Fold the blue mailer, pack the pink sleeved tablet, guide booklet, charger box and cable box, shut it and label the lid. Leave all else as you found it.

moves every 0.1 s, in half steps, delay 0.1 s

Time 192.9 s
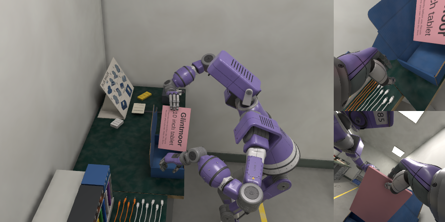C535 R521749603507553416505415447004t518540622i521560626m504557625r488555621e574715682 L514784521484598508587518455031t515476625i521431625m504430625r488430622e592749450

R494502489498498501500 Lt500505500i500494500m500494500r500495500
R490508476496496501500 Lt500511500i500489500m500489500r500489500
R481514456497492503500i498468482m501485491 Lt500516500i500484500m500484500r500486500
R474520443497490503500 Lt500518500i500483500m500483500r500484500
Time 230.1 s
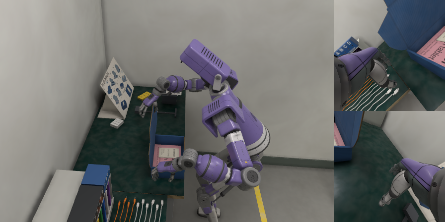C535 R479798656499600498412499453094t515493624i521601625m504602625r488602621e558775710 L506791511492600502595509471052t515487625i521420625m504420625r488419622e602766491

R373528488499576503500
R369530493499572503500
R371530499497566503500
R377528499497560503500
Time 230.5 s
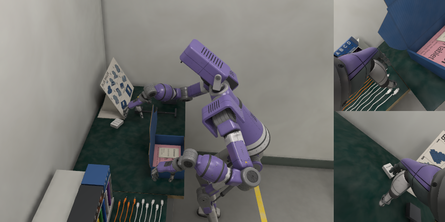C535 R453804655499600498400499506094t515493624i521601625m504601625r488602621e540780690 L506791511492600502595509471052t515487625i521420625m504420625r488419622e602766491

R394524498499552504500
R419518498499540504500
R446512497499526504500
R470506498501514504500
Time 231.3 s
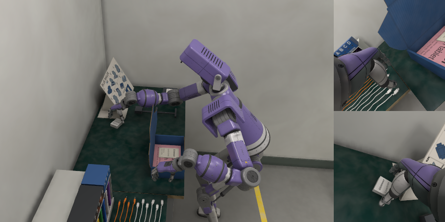C535 R427810655496600496412498548094t515493624i521601625m504601625r488602621e522773669 L506791511492600502595509471052t515487625i521420625m504420625r488419622e602766491

hold
hold
R502506499t500505500i500494500m500494500r500494500
R502516499t500511500i500489500m500488500r500488500
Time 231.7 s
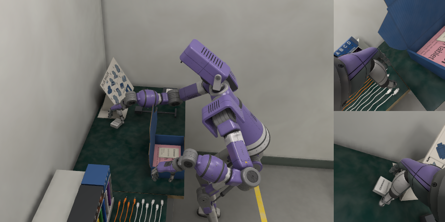C535 R427810655496600496412498548094t515493624i521601625m504601625r488602621e522773668 L506791511492600502595509471052t515487625i521420625m504420625r488419622e602767491

R503528501t500511500i500489500m500488500r500488500
R502532499t500510500i500490500m500488500r500488500
R502530499t500511500i500489500m500488500r500488500
R502522499t500511500i500489500m500488500r500488500
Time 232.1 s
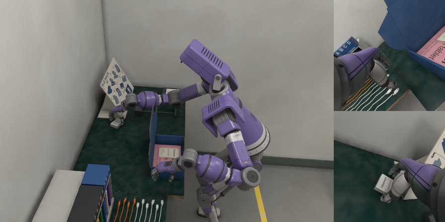C535 R427815655496600496412498548068t515505625i521588626m504588625r488588621e523774668 L506791511492600502595509471052t515487625i521420625m504420625r488419622e602767491

R500512500t500510500i500489500m500499500r500489500
Rt500504500i500495500m500504500r500495500
Ri500499500m500498500r499500500
Rt501512498i500495499m500494499r500499500
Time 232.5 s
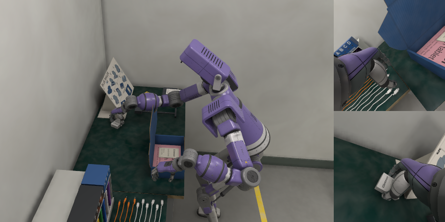C535 R427818655496600496412498548053t515512625i521579626m504582625r488578622e523775667 L506791511492600502595509471052t515487625i521420625m504420625r488419622e602766491

Rt502521497i500490498m500491499r500497499
Rt502521497i500488498
Rt501522496i500486498m500492499
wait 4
R500490500
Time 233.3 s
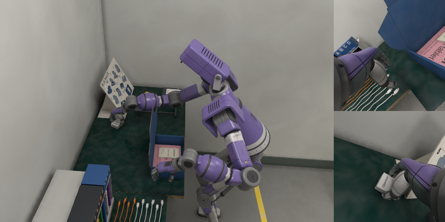C535 R427818655496600496412498548050t515514624i521578625m504578625r488578621e523775667 L506791511492600502595509471052t515487625i521420625m504420625r488419622e602766491

R504474501500498500500
R519456500500490500500
R542448499502480499500
R579452497504462499500e553528575
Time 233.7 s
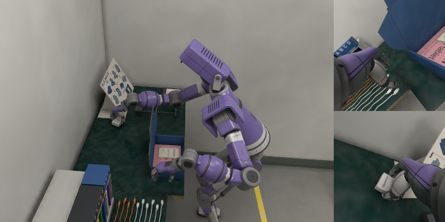C535 R430812655496600496410498543050t515514624i521578625m504578625r488578621e524775670 L506791511492600502595509471052t515487625i521420625m504420625r488419622e602767491

R613462496504444499500e574532595
R629468495506436498500e584524600
R633468495506434498500
R627470502503430497500
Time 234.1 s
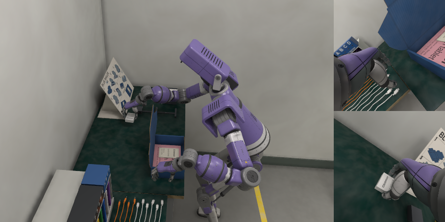C535 R453804654496600500400497506050t515513624i521578625m504578625r488578621e538781687 L506791511491600502595509471052t515487625i521420625m504420625r488419622e602766491

R627470508501422496500
R625470513499418496500
R620474512499418498500
R614476500499418498500
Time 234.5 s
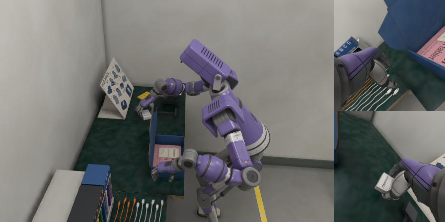C535 R480798656498600500412498452050t515513624i521578625m504578625r488578621e556777707 L506791511492600502595509471052t515487625i521420625m504420625r488419622e602767491

R608476483499418498500
R602480453499416496500
R594486428499418496500
R581488409497424499500
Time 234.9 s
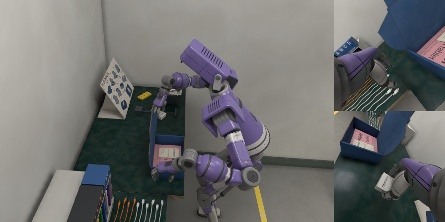C535 R502794650499600499454499411050t515513624i521578625m504578625r488578621e566769717 L506791511492600502595509471052t515487625i521420625m504420625r488419622e602767491

R568490401497434499500
R542496387499458496500
R518500372499482496500
R505500365499494496500
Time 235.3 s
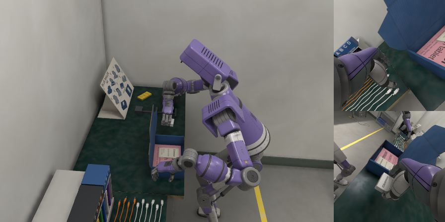C535 R514793628500600499491499400050t515513624i521578625m504578625r488578621e555775708 L506791511492600502595509471052t515487625i521420625m504420625r488419622e602766491

R503500364499496496500t499522496i499487498m501492498r501497500
R502502362
R502502367499498498500
R503502364499496498500
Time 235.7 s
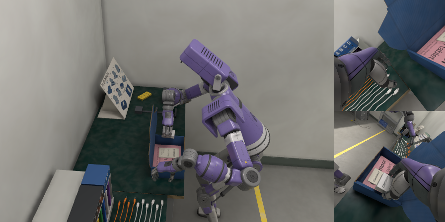C535 R514793600503600499493499400050t514513624i521578625m504578625r488578621e538782686 L506791511492600502595509471052t515487625i521420625m504420625r488419622e602766491

R503504364497496499500
R502510373497496499500
R501522384497498499500
R502550411497500499500
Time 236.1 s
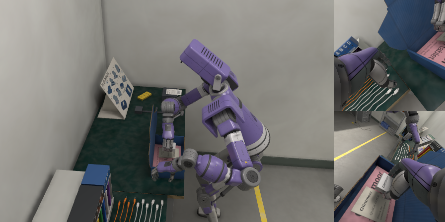C535 R515795572505600499497499400050t514513624i521578625m504578625r488578622e529783662 L506791511492600502595509471052t515487625i521420625m504420625r488419622e602766491

R502578442
R501578472498500501500
R498564488t501523496
R498546494
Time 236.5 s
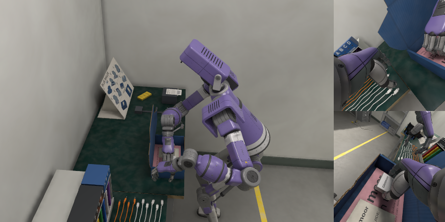C535 R516809561505600499497499400050t514513624i521578625m504578625r488578622e531786652 L506791511492600502595509471052t515487625i521420625m504420625r488419622e602766491

R500534500
R499518503
hold
hold
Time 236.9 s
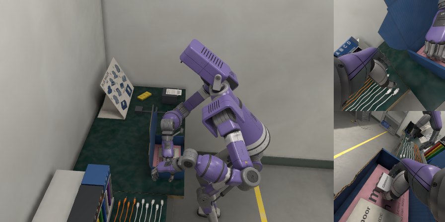C535 R515815561505600498497499400050t514513624i521578625m504578625r488578622e534788652 L506791511492600502595509471052t515487625i521420625m504420625r488419622e602766491

R500500500
Rt501517498i500491499m500494499r500498500
Rt500506500i500497500m500498500r500499500
Rt500499500i500501500m500501500r500501500
Rt500499500i500501500m500501500
R500502500t500499500i500502500m500502500r500502500
Rt500498500i500502500m500502500r500503500
Rt500495500i500506500m500506500r500507500
Rt500490500i500511500m500511500r500512500
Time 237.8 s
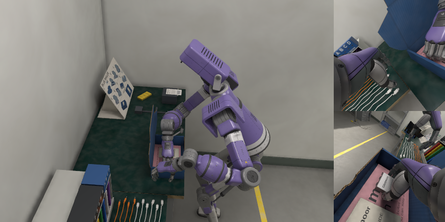C535 R515815561505600498497498400056t514510624i521581625m504581625r488581622e534788652 L506791511492600502595509471052t515487625i521420625m504420625r488419622e602766491

Ri500511500m500511500r500511500
Rm500508500
Rt501498500
hold
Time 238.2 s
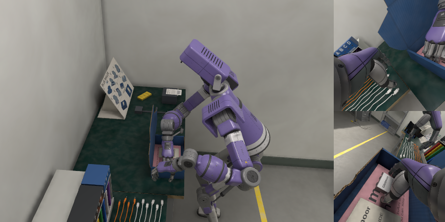C535 R515815561505600498497498400077t515501625i521593626m504593626r488593622e534789652 L506791511492600502595509471052t515487625i521420625m504420625r488419622e602766491

R500498500
R500486500
R501470502
R499440511
R501416527
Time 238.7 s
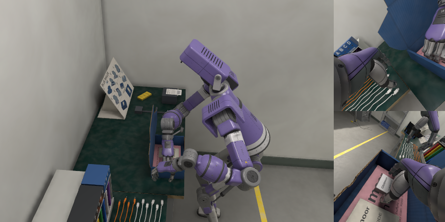C535 R515812561505600498497498400078t515500625i521593626m504593626r488593622e533788652 L506791511492600502595509471052t515487625i521420625m504420625r488419622e602766491

R499420561
R498440596500502500500
R497466623501504502500
R497484636501504502500
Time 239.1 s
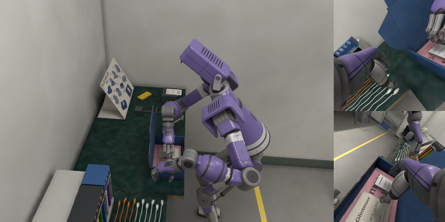C535 R515798569504600498496498400078t515500625i521593626m504594626r488593622e529784660 L506791511492600502595509471052t515487625i521420625m504420625r488419622e602767491

R498494640e546498618
R497494642503504501500
R497494642503504501500
R497494642501504502500
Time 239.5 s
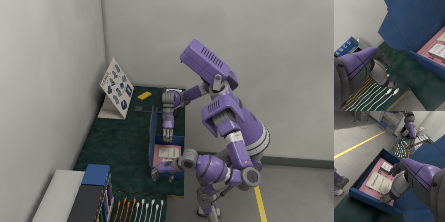C535 R515794597503600497494498400078t515500625i521593626m504594626r488593622e538783685 L506791511491600502595509471052t515487625i521420625m504420625r488419622e602767491

R497494642501504502500
R495494641503506501500
R485496638503514501500
R474500635502528499500
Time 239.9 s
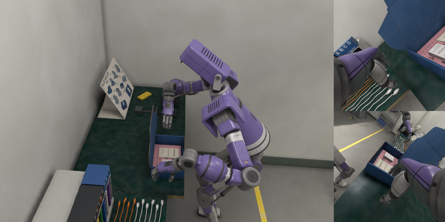C535 R514792630500600498490498401078t515500625i521593626m504594626r488593622e554774709 L506791511491600502595509471052t515487625i521420625m504420625r488419622e602767491

R462504631502540499500
R451506632502548499500
R450506633500552500500
R450506628500552500500e551450527
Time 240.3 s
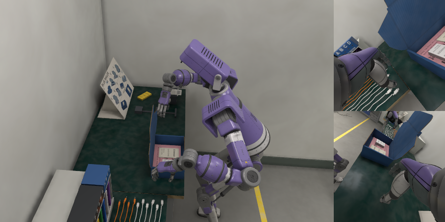C535 R506793659500600498464498407078t515500625i521593626m504594626r488593622e572761723 L506791511491600502595509471052t515487625i521420625m504420625r488419622e602767491

R449506631503552501500e540460518
R450506627503552501500e525466513
R450508627502556499500
R451514620500558500500
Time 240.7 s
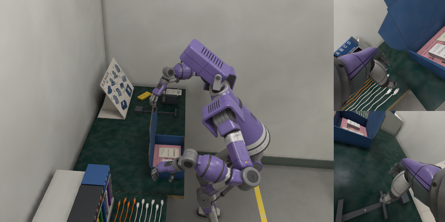C535 R495794686499600498432498427078t515500625i521593626m504594626r488593622e581752727 L506791511491600502595509471052t515487625i521420625m504420625r488419622e602766491

R451524613500568500500
R450534608498580501500
R450538601498584501500
R449540599498584501500
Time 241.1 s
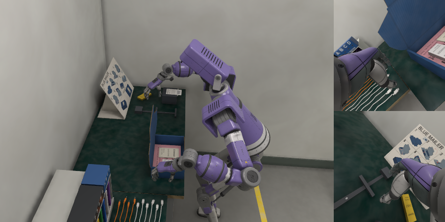C535 R485798710499600498405498468078t515500625i521593626m504594626r488593622e582751727 L506791511492600502595509471052t515487625i521420625m504420625r488419622e602766491

R447540600498584501500
R450538597498584501500
R454536589498578501500
R458532577501568502500
